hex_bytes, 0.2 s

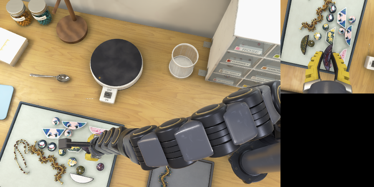R -142 800 96, -42 91 3, 9 1 100, 22. Camera 865, 0 95 31, 100 0 0

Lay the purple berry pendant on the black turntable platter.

84CA017187B880C8A6C9D
